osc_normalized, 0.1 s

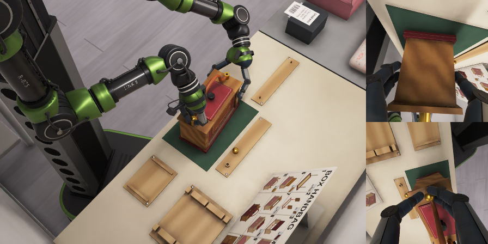R 387 -20 962, 0 0 -100, -82 58 0, 12, tips 0 -15 145, 12 8 144, -12 20 148. L 453 179 872, -26 -77 -59, 95 -32 0, 102, tips 0 60 145, 12 -58 147, -12 -58 147. Base. Camera 551 -636 2039, -15 48 -86, 97 24 -4

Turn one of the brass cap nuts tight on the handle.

[0.000, 0.000, 0.000, 0.000, 0.000, 0.000, 0.61, 0.000, 0.000, 0.000, 0.000, 0.022, 0.005, 0.000, -0.008, -0.002, 0.000, 0.000, 0.000, 0.000, 0.000, 0.000, -0.88, 0.000, 0.015, 0.000, 0.000, -0.014, 0.000, 0.000, -0.014, 0.000, 0.000, 0.000, 0.000]
